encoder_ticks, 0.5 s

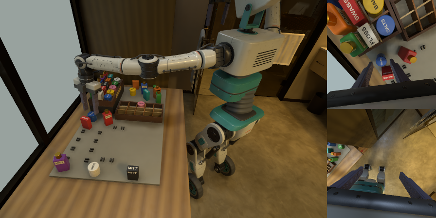R joints 152 20 -113 86 -34 99 -122, 363 -87 442, 0 0 -100, 0 -100 0, 128. L joints 69 80 -71 40 83 -86 -98, 321 773 82, -6 8 -99, -85 -53 0, 59. Torso joints 355. Base. Camera -470 880 664, 64 -47 -61, -55 -83 6
3778,2276,760,3025,1664,3172,658,128,2837,2958,1237,2507,2993,1073,936,59,355,0,0,2048

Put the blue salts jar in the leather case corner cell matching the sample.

3778,2275,760,3024,1664,3172,658,128,2813,2957,1233,2509,3008,1099,941,59,355,0,0,2048
